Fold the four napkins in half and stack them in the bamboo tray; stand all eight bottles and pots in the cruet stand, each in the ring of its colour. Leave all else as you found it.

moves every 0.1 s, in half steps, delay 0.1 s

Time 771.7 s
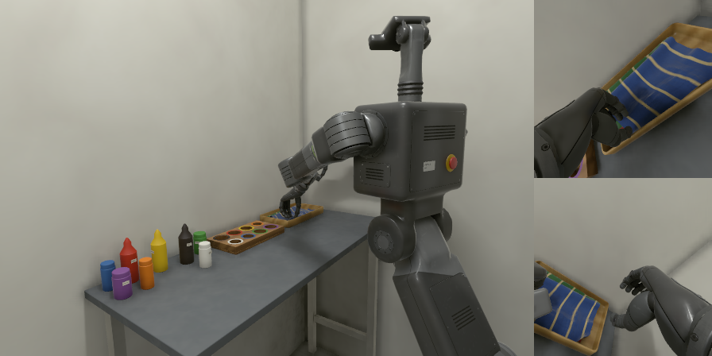C509 R556558649467591525428459556052t515513624i521580625m504580625r487581622l472583609e654543584 L525600615503600498573496432020t515471625i521436625m504436626r487435622l472433609e520536524

L502478498500498500500e499478508
L504482498500496500500m500499500l500499500e505480510
L512486495500494500500
L519490492500492500500
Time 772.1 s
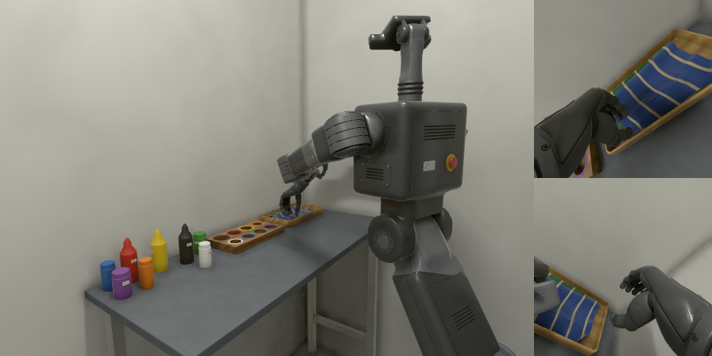C509 R556557649467591525428459556052t515513624i521580625m504580625r487581622l472583609e654543584 L526597615503600497574496433021t515472625i521436625m504435626r487435622l472433609e520533525

L523492490500494500500
L521496490500494500500t500500499i500499500r500499500
L517502489
L515504489
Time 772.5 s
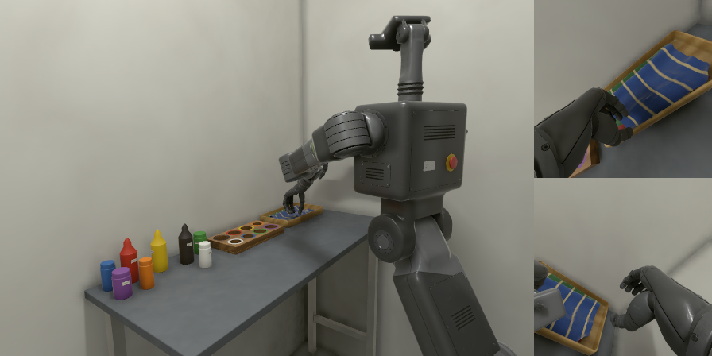C509 R556558649467591525428459556052t515513624i521580625m504580625r487581622l472583609e654543584 L531596614503600498577496437022t515472624i521435625m504435626r487435622l472433609e521533525

L511504491
L509502493500498500500
hold
hold
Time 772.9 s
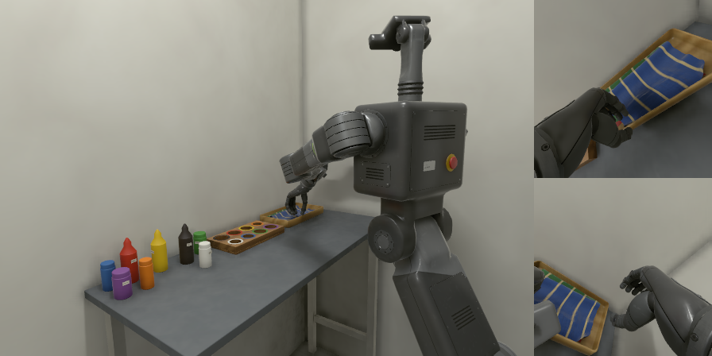C509 R556558649467591525428459556052t515513624i521580625m504580625r487581622l472583609e654543584 L533597613503600497578496438022t515472624i521435626m504435626r487434622l472433609e522534525

hold
L500502496
L500506498
L500512498
L502514498
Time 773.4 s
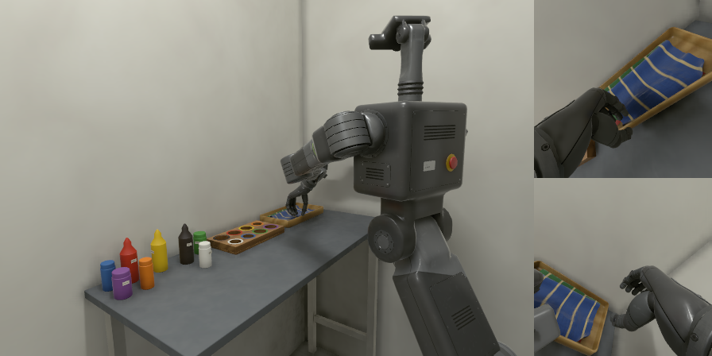C509 R556558649467591525428459556052t515513624i521580625m504580625r487581622l472583609e654543584 L533598613503600497578496438022t515472624i521435626m504435626r487434622l472433609e523535525

L502518496
L502518496
L500516496
L500514498
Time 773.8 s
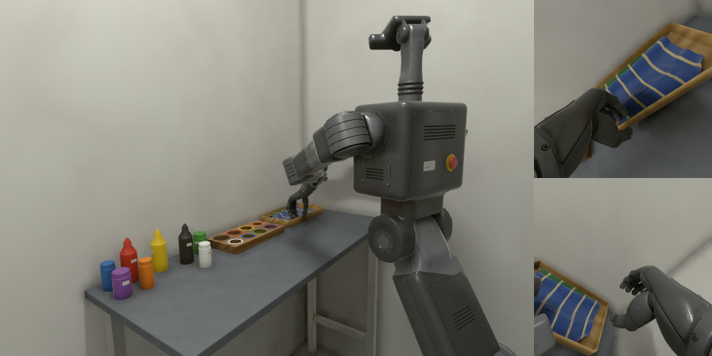C509 R556558649467591525428459556052t515513624i521580625m504580625r487581622l472583609e654543584 L533602613502600497578496438022t515472624i521435626m504435626r487434622l472433609e525537525

L500510498
L502506498
L500502496
hold
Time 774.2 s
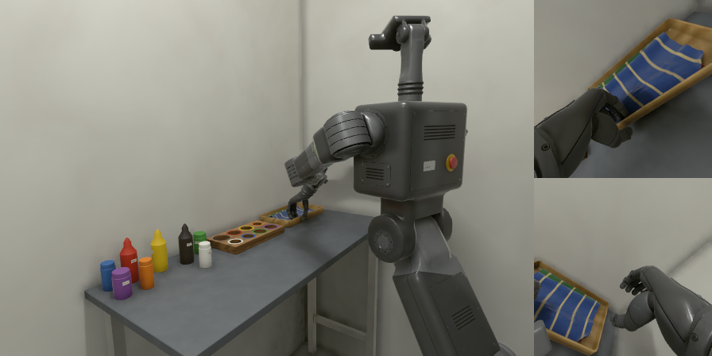C509 R556558649467591525428459556052t515513624i521580625m504580625r487581622l472583609e654543584 L534604614503600497578496438022t515472624i521435626m504435626r487434622l472433609e526537525

hold
hold
Lt500498500i500503500m500504499r500503500l500503500
Lt500496500i500505500m500506499r500505500l500505500
Lt500496500i500506500m500506500r500505500l500505500
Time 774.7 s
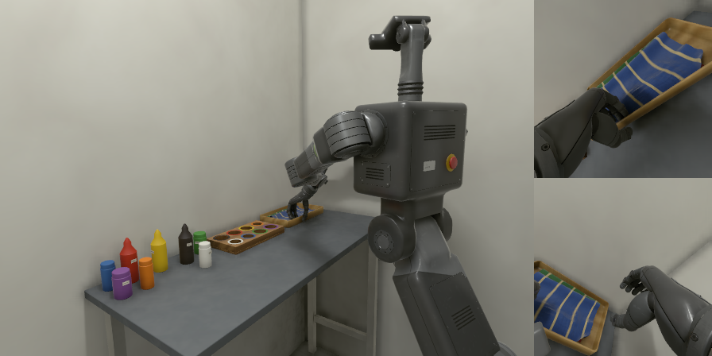C509 R556558649467591525428459556052t515513624i521580625m504580625r487581622l472583609e654543584 L533605613503600497578496438017t515470624i521437626m504438625r487437622l472435609e526537525

Lt500496500i500506500m500505500r500506500l500505500
Lt500496500i500506500m500505500r500506500l500505500
Lt500496500i500506500m500505500r500506500l500505500
Lt500496500i500507499m500506499r500506500l500505500
